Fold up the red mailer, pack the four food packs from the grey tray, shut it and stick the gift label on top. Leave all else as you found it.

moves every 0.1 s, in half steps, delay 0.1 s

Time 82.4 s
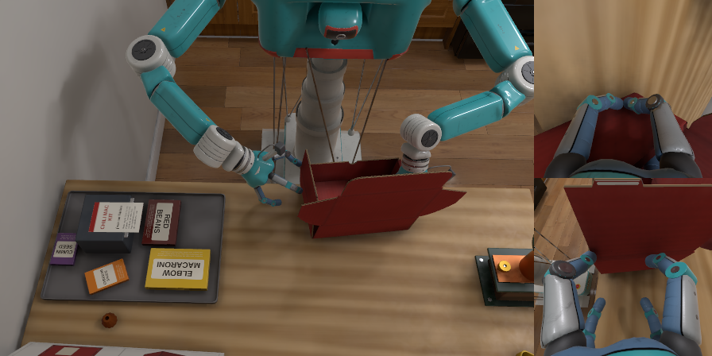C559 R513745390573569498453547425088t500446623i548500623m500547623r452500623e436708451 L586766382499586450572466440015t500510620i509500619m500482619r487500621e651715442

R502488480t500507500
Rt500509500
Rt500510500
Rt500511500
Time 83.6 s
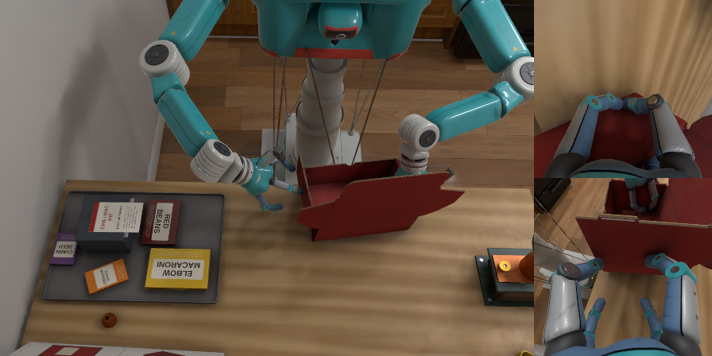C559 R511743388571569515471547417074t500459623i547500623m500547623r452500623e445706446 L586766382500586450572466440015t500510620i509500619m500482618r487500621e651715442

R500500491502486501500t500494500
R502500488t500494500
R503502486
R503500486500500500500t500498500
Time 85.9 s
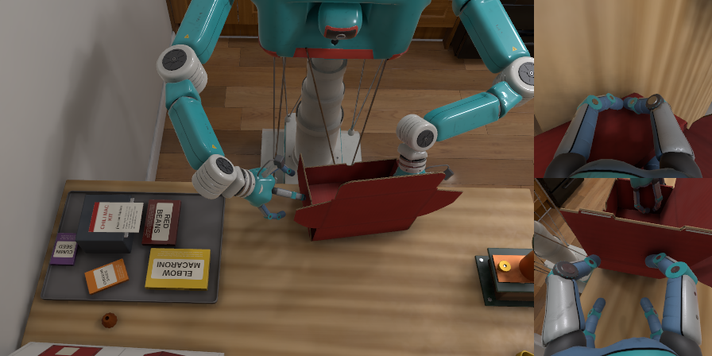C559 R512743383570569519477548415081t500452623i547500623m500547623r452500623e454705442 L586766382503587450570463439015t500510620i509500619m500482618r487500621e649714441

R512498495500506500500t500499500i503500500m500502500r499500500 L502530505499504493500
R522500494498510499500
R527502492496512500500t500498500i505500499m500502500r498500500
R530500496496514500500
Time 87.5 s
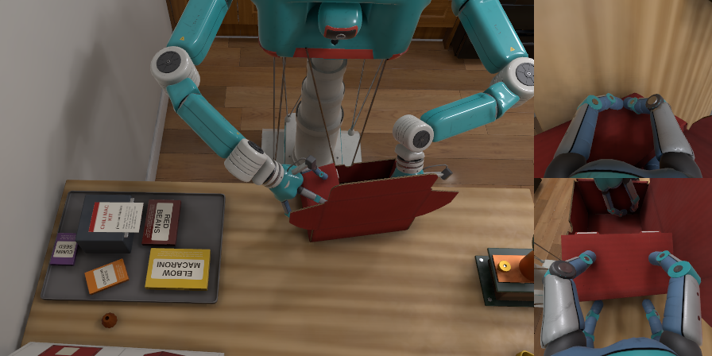C559 R528749384568573496451541423093t500445624i552500623m500551623r447500623e450707444 L585766382505587451569461439015t500510620i509500619m500482618r487500621e648714440

R511504497487500536500t500525497i468500494m500469494r533500495
R507504495489498533500t500531494i460500488m500460488r544500489
R507500495491498525500t500519496i477500493m500476493r532500492
R513498498495498513500t500503500i500500501m500492499r514500497
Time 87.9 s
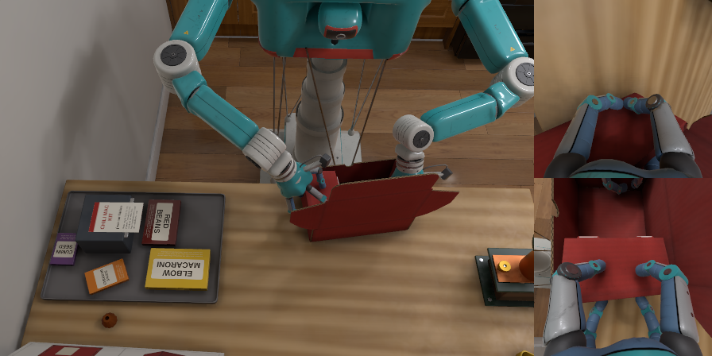C559 R527751383547587489443520420041t500472620i519500617m500527620r469500621e453700441 L585766382505587451569461438015t500510620i509500619m500482618r487500621e648714440

Rt500490503i515500506m500506502r498500501
Rt500484503i521500506m500513503r491500502
Ri518500504m500514503r490500502
Rt500491501i512500501m500511501r492500501
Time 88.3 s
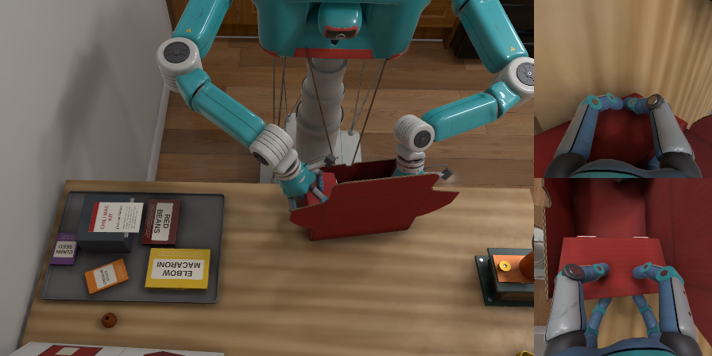C559 R528750383546588488443519420060t500461622i533500622m500535622r463500622e454699441 L586766382504587451568461438014t500510620i509500619m500482618r487500621e648714440

Rt500495501i507500501r495500501
Rt500506500i496500500m500496500r505500500
Rt500506500i495500500m500495500r505500500
R501502498499502506500t500508499i492500499m500492499r508500499
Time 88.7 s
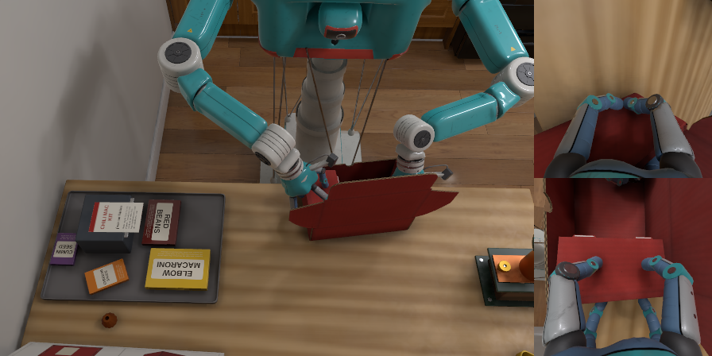C559 R529750383546588489444519419067t500459623i538500623m500539623r459500623e455699441 L586766382505587451568461438014t500510620i509500619m500482618r487500621e648714440

R505506498495504520500t500507499i493500499m500492499r510500499
R509508496492506535500t500508499i493500499m500492499r511500499
R510510494488508537500i494500499m500493499r510500499
R510512494487508532500t500506499i495500499m500492499r510500498
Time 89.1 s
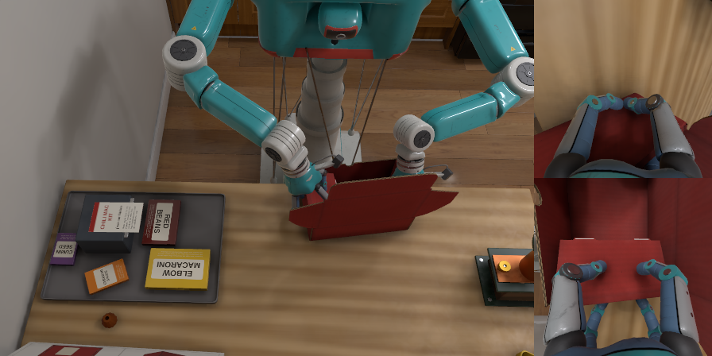C559 R529752383529594484439506421058t500464623i531500622m500535623r463500623e461694439 L586766382505587451568461438014t500510620i509500619m500482618r487500621e648714440

R508514493485504523500t500503499i498500499m500494499r508500498
R509516491482504520500t500501500i502500500m500498500r504500499
R510520490481504517500t500499500i505500501m500501500r501500500
R510522490479502513500t500498501i505500501m500502501r500500501e521496496
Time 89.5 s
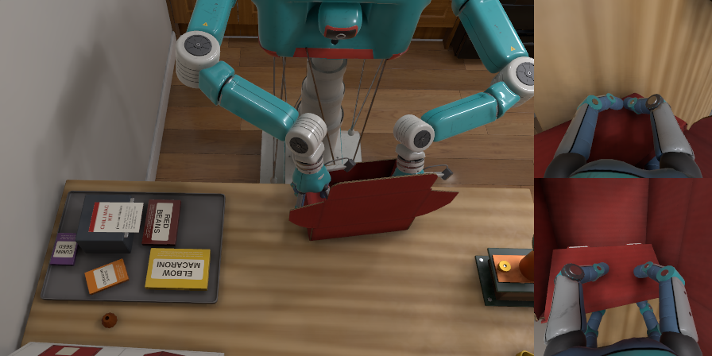C559 R530754382511595472436485425054t500466622i529500622m500533622r465500622e466691437 L586766382505587451568461438014t500510620i509500619m500482618r487500621e648714440

R509522489475502509500t500498501i505500501m500502501r500500501e510496499
R507520488474502506500m500502500r500500501
R507516488477500503500t500499500i503500500m500501500
R505512491484500500500t500499500r501500500
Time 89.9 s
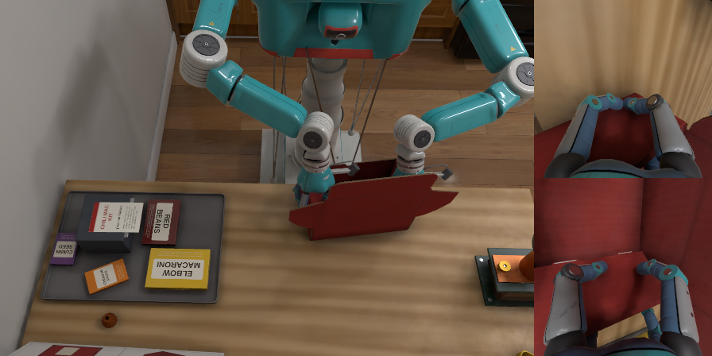C559 R531758380504589455436468430060t500463623i534500623m500537623r462500623e468691437 L586766382505587451568461438014t500510620i509500619m500482618r487500621e648714440

R504508493
R503504495t500502500i498500500m500497500r504500499
Rt500505499i494500499m500493499r509500498
Rt500506499i492500499m500490498r511500498
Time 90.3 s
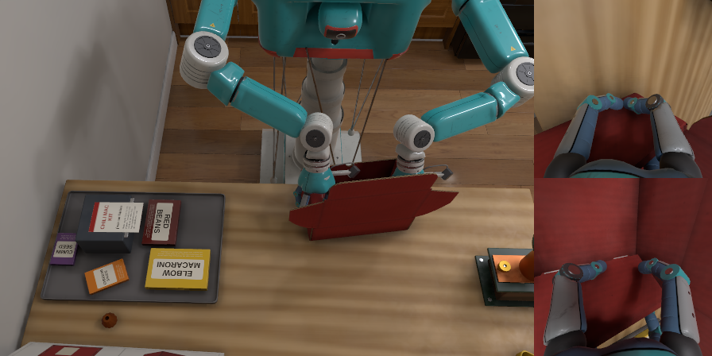C559 R531759379504587451436465432062t500462623i535500622m500537623r461500623e468691437 L586766382505587451568461438014t500510620i509500619m500482618r487500621e648714440

Rt500505499i495500499m500492498r509500498
Rm500493499
Rt500511497i489500496m500483495r518500495
Rt500520493i477500490m500471489r530500488
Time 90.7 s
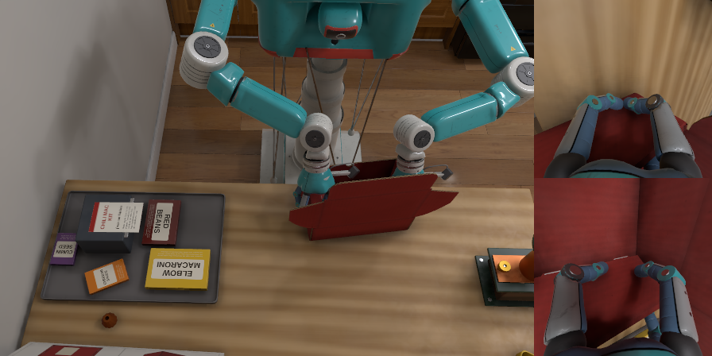C559 R531759379504587451436465432057t500465622i529500621m500535622r463500623e468692437 L586766382505587451568461438014t500510620i509500619m500482618r487500621e648714440

R503500495498498499500i478500490m500470488r531500488
R506498494t500518493i480500491m500469486r532500486
R507498495t500511496i483500492m500472487r529500487
R504498493t500511496i482500491m500471486r530500486
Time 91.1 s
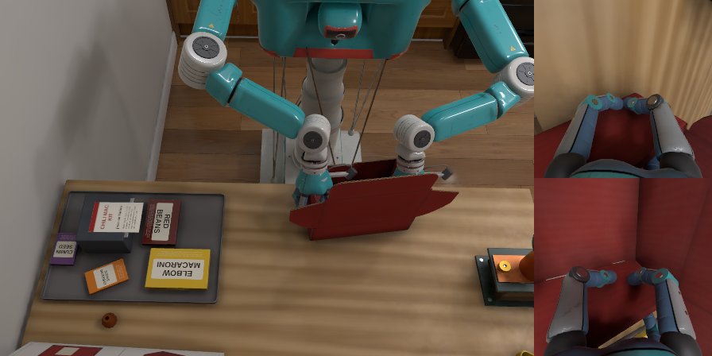C559 R529760378504587450436464432033t500480618i516500617m500527621r472500621e467692437 L586766382505587451568461438014t500510620i509500619m500482618r487500621e648714440

R501500489498500499500t500512495i481500489m500470484r531500484
R501500489i481500489m500470484
R500500488r530500484
hold
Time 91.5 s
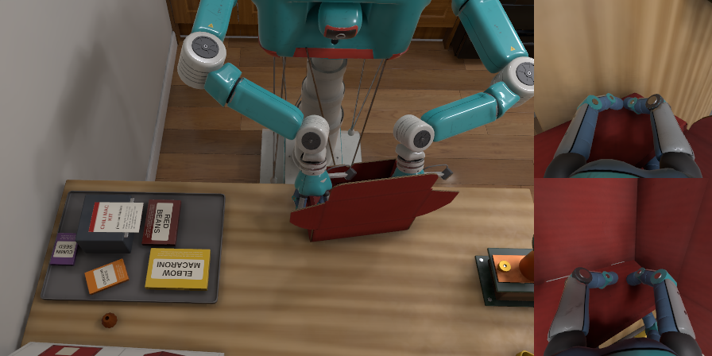C559 R529760377505586450436464432028t500483618i515500617m500524621r475500621e466692437 L586766382505587451569461439014t500510620i509500619m500482618r487500621e648714440

R500502491t500507496
Rt500504498i483501490
R503502495500500500500i484501491r525501485
Rt500501500i485501491m501477486r524501486
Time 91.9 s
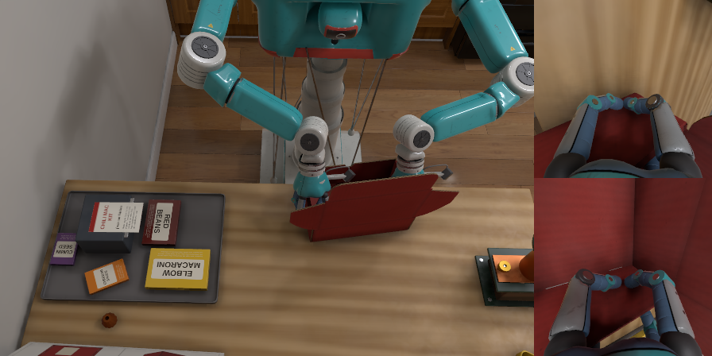C559 R528760376505586449436464432018t500488616i512500615m500519620r480500620e466692437 L586766382505587451569461439014t500510620i509500619m500482618r487500621e648714440

Rt500503498i487500493r522500487
Rm500480487
hold
hold
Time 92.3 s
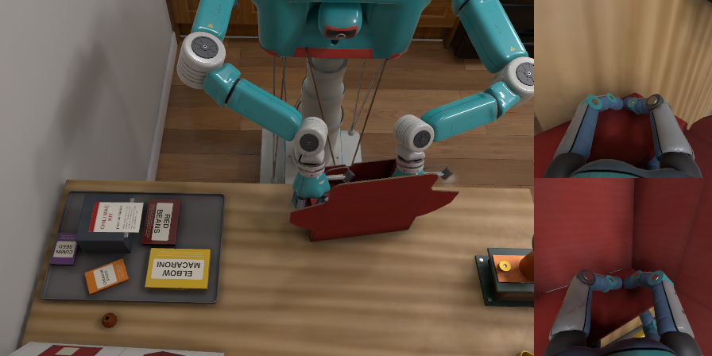C559 R528760376504586449436463432013t500490615i510500615m500516619r483500619e466692437 L586766382505587451569461439014t500510620i509500619m500482618r487500621e648714440

R504504497t500499501i491500496m500484491r517500491
R499508497t500495503i496500499m500489494r512500494
R499512497t500493503i499500500m500492496r508500496
R499516497t500493504i501500502m500495498r505500498
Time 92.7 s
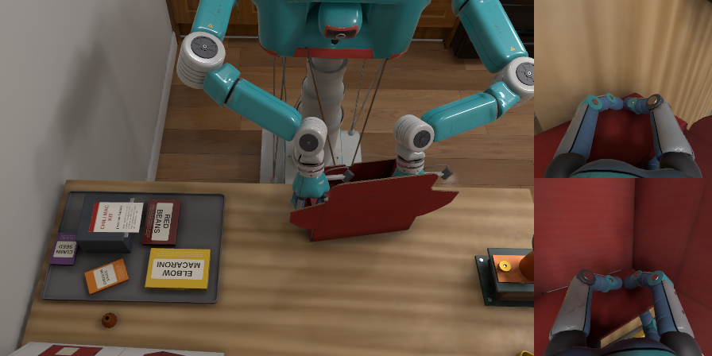C559 R527760376505586449437463432016t500486617i512500616m500515618r484500618e466692437 L586766382505587451569461439014t500510620i509500619m500482618r487500621e648714440

R502518497t500494503i502500502m500498500r502500500
R502518497t500496502i502500502m500501501r499500501
R504514497t500497501i503500501m500502501r497500502
Rt500504500i496500500m500496500r504500500
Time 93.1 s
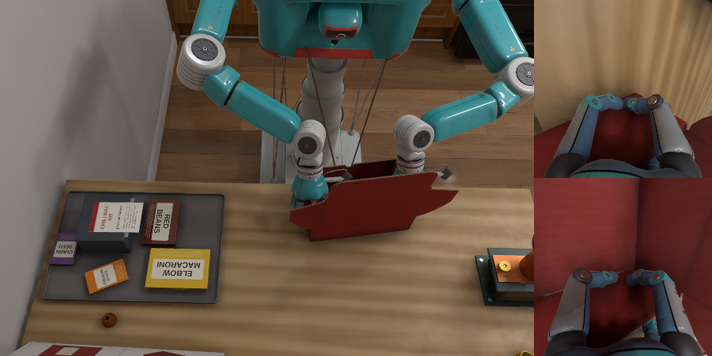C559 R527762376505586449436464432021t500480620i515500618m500515618r485500618e466694437 L586766382505587451569461439014t500510620i509500619m500482618r487500621e648714440

hold
R501500498500500500500i495500499 L501500498500500500500
Rt500503500i495500499m500495499r505500499
Ri495500498m500495498
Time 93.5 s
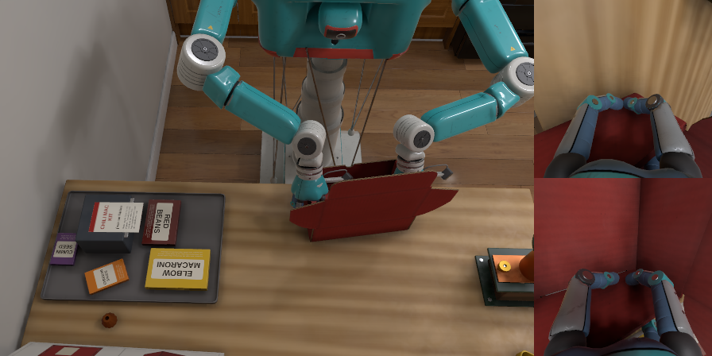C559 R527762376505587451437465431016t500484620i514500619m500514619r486500619e466693437 L586766382505587452569462439014t500510620i509500619m500482619r487500621e648713440

Rr505500498
hold
R503506499m500496498r504500498 L499506502t500486491i480500486m500515492r526500482
R503518499498498499500i496500498 L499518506498502499500t500490494i485500490m500510495r521500486
R504530500 L498528508t500492495i488500492m500506497r518500489
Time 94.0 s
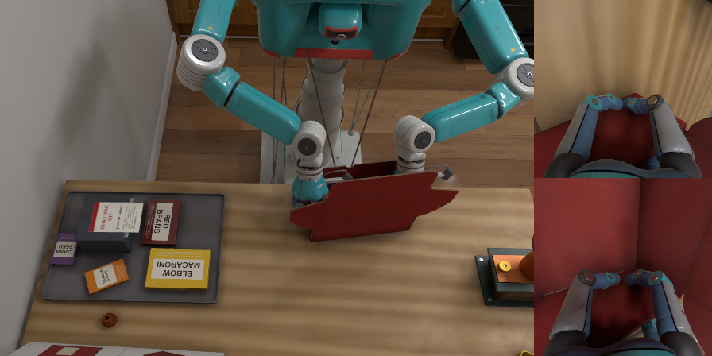C559 R527763375505587450436464432015t500485620i513500619m500514619r486500619e466694438 L586766382505587451569461439014t500510620i509500619m500482619r487500621e648714440

R504534500500498500500m500497499 L498528508501504498500t500494497i491500495m500503499r515500492
R504538500r503500499 L498528508501504498500t500495498i492500496m500501500r513500493
Lt500496498i493500496m500499500r512500493
R504536500 Li494500497r511500494
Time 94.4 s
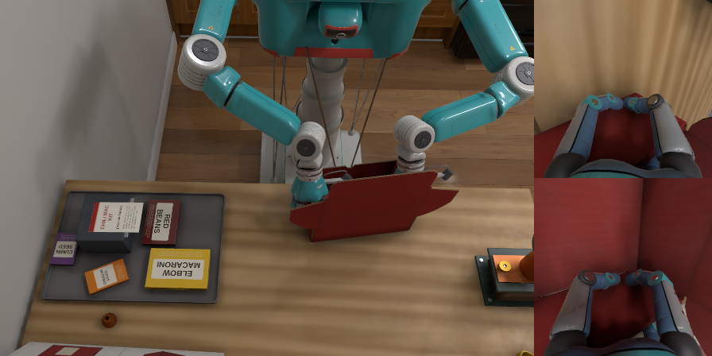C559 R527763376506587451437465430015t500486620i513500619m500514619r486500619e466694437 L586766382505587451569461439015t500510620i509500619m500482619r486500621e648714440

Lt500496498i495500497m500499500
Li496500498m500498501r511500495
R504532500t500502499i493500497m500493497r507500498 Lt500494497i492500495m500503499r515500492
R504528500t500507496i487500493m500487493r512500494 L499524506t500490494i487500492m500508496r520500488
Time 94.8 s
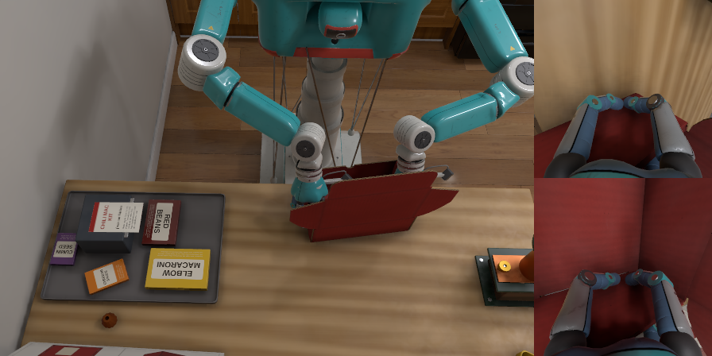C559 R527763376506588452438466430014t500486620i513500619m500514619r487500619e466694437 L586766382505587451569461438017t500511620i509500619m500480619r486500621e648714440

R504522500r513500494 L499518506m500509496
R505516498i486500493m500487493 L499514506
R504512500 L496512507
R500512504494502499500r513500493 L492512510
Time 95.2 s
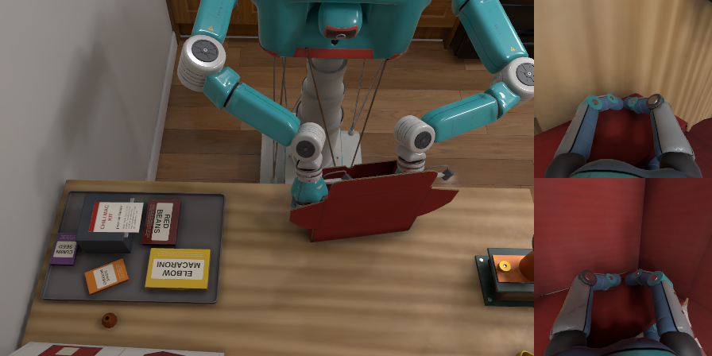C559 R527763376506588452438466430013t500487619i513500619m500513619r487500619e466694437 L586766382505587451568461438016t500510620i508500619m500481619r486500621e648714440

R494512510494504499500 L489512512498506499500
R485512519496506500500i486500492 L480512516498508499500
R476512526496508500500 L471512518497510501500
R470512529494510499500 L464512519497510501500
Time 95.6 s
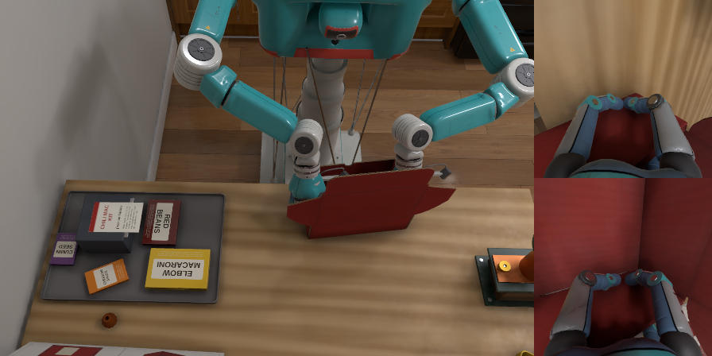C559 R524763379505588452435466432013t500487619i513500620m500513619r487500619e462693438 L584766384504587451566461436016t500510620i509500619m500481619r486500621e647714440

R467512530493510501500 L462512520497512501500
R465512531495512502500r512500493 L461512521499512502500
R467512530496512500500 L462512520499512502500
R469512526496510500500 L464512519498510499500
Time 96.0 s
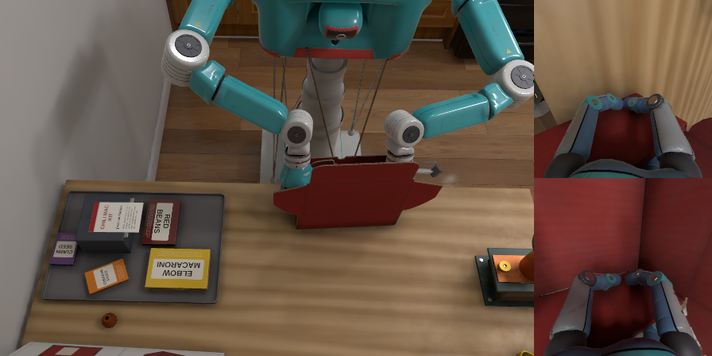C559 R518763386502587451431466436013t500487619i513500620m500513619r487500619e455692440 L577766386501587451562461432016t500510620i509500619m500481619r486500621e644715439

R473512524495508502500 L469512519498510499500
R479512518495508502500 L475512516
R485512510 L482512513499506502500
R491512504 L485512510
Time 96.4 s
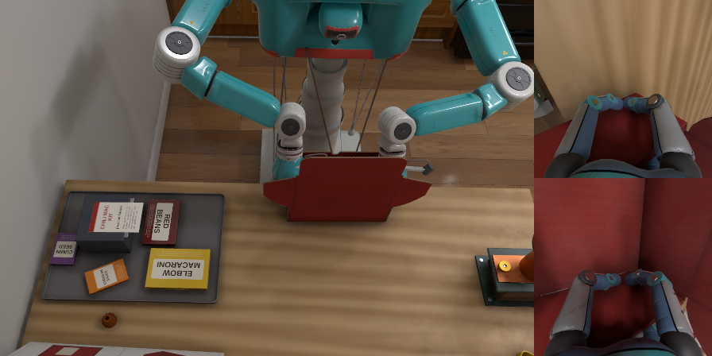C559 R514763390500587451429466439013t500487619i513500620m500513619r487500619e452691441 L573766388499587451559461429016t500510620i509500619m500481619r486500621e642715438

hold
hold
B502500500
B511500500
B524500500
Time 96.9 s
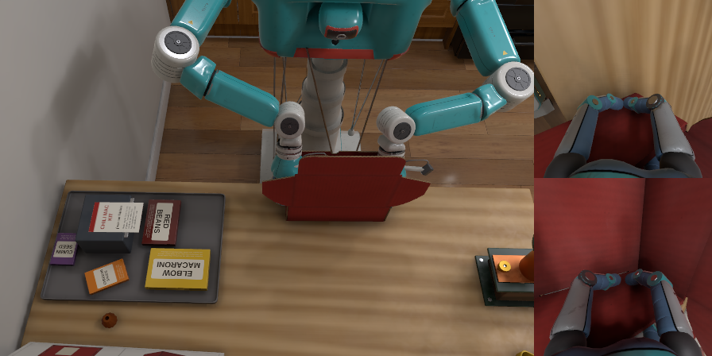C559 R514763390499587451429465439013t500487619i513500620m500513619r487500619e451692439 L573766388499587451559461429016t500510620i509500619m500481619r486500621e642715436

B537500500
B548500500
B554500500
B555500500
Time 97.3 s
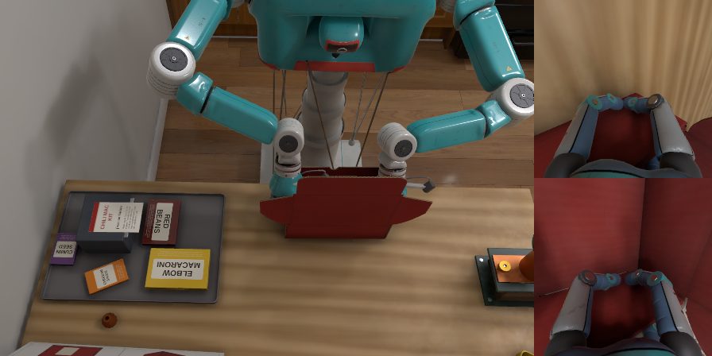C559 R513763372500587451429465439013t500487619i513500620m500513619r487500619e450691420 L572766371499587451559461429016t500510620i509500619m500481619r486500621e641715416

B550500500
B542500500
B530500500
B515500500
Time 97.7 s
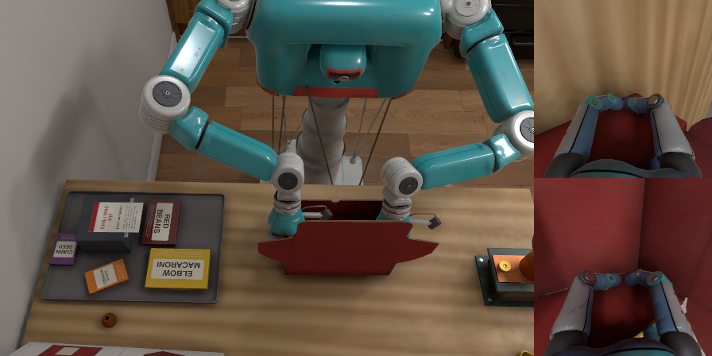C559 R512763352500587451429466439013t500487619i513500619m500513619r487500619e449691402 L571766350499587451559461429016t500510620i509500619m500481619r486500621e640715398

hold
hold
hold
hold
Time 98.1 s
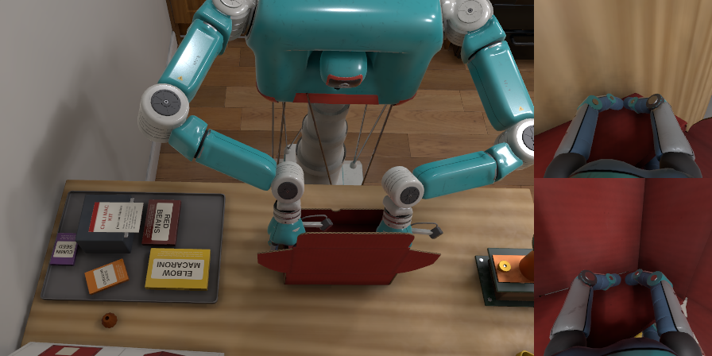C559 R512763350500587451429466439013t500487619i513500619m500513619r487500619e450691400 L571766348499587451559461429016t500510620i509500619m500481619r486500621e640715397

Rt500505497i488500493m500489494r511500494 Lt500492496i489500493m500507497r517500491 B500500500
Rt500502499i495500498m500495498r505500498 Lt500497499i495500498m500503499r507500497
Rt500499500i501500500m500501500r499500500 Lt500501500i501500500m500499500r499500500
Rt500498500i502500500m500502500r498500500 Lt500502500i502500500m500498500r498500500
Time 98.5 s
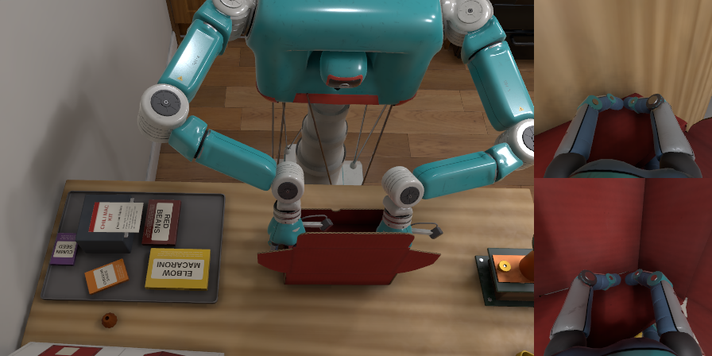C559 R512763350500587451429465439013t500486619i513500620m500513619r487500619e449691400 L571766348499587451559461429016t500511620i509500619m500481619r486500622e640715397

Rt500497500i503500500m500503500r497500500 Lt500503500i503500500m500497500r497500500
Rt500496500i504500500m500504500r496500500 Lt500504500i504500500m500496500r496500500
Rt500490502i511500502m500511502r489500502 L496512500497502501500t500514502i515500503m500487503r489500501
Rt500490502i514500503m500512503r488500503 Lt500518503i519500503m500487503r489500501
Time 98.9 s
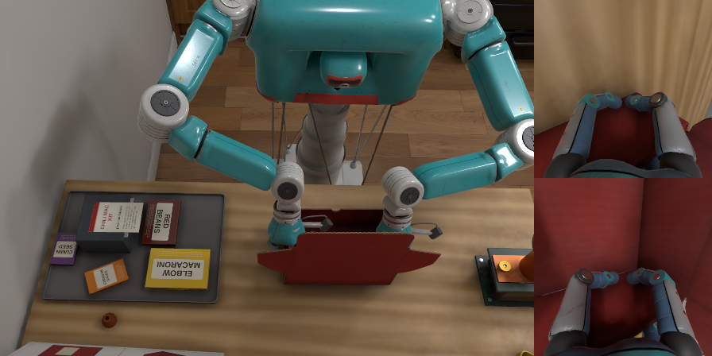C559 R512763349500587451429466439024t500481620i518500620m500518620r482500619e449691400 L571766348498588452559462429028t500517620i515500620m500475620r481500622e640715397

Rt500492503m500510503r490500504 Lt500518503i515500503m500490503r491500501
Rt500495502i506500502m500506502 Lt500507502i508500502m500488504
Rr497500501 L499510502t500500501m500486504
R500496496m500502501 L499496506t500497500m500484504r498500500
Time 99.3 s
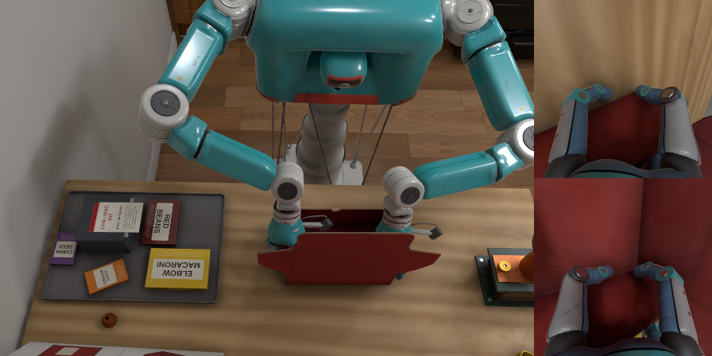C559 R512763349500587451429466439042t500472623i529500623m500528623r472500623e449692400 L571765348498587451558462429044t500531623i529500623m500473621r472500623e641715397

R500474496t500499500r499500500 L500478512m500482504
R500440496 L499446522m500482504
R499408502497502501500 L499418531m500489502
R497396505 L500416537m500504499
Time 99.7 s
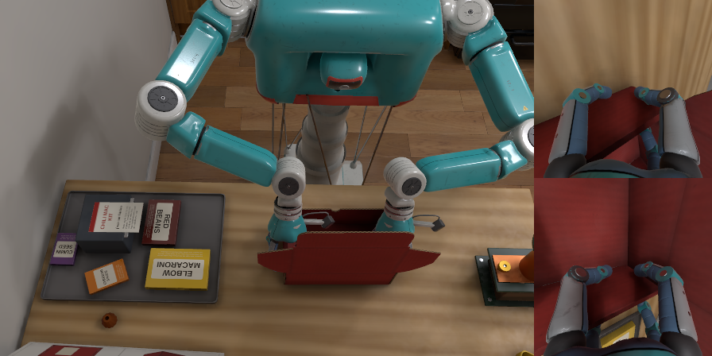C559 R512752349499587450428465440044t500471623i529500623m500529623r471500623e448685401 L571755352498587451558461429060t500529623i529500623m500456625r471500623e642711396

R492398507501500498500 L500428537m500512498
R475418520507500492500 L504444534501504498500m500514498
R451442539515498485500t500497500i503500500m500503500r497500500 L508458534504508497500m500510499
R425468545521494479500t500489500i511500500m500511500r488500500 L515468536507518495500
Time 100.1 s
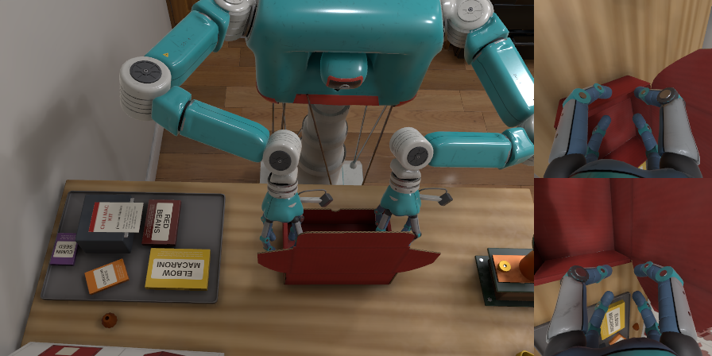C559 R504733355507590457427475437047t500470623i530500623m500530623r470500623e439675407 L572742361497588452554462425047t500529623i529500623m500469623r471500623e644705396

R405488543526494473500t500481500i519500500m500519500r480500500 L524472534509528491500
R393498527531494469500t500475500i525500500m500525500r475500500 L533474535513536489500
R387500506532492467500t500474500i528500500m500528500r472500500 L541474537516546488500
R388500479530492466500t500479500i524500499m500524499r476500499 L548478536518556489500
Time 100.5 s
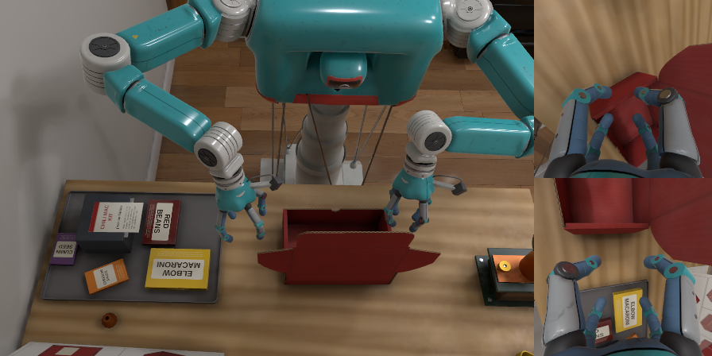C559 R484733359527593475427503431096t500445623i554500624m500554624r446500624e419677424 L579737367492592461531465411045t500529623i529500623m500471623r471500623e654699399

R394500459529494468500t500488500m500516499r484500499 L556482536519562490500
R409520449525494472500t500492500i507500499 L559486538517568494500
R431544448519494478500i503500500 L563490540516574495500
R456554464512496486500 L555492533513566498500
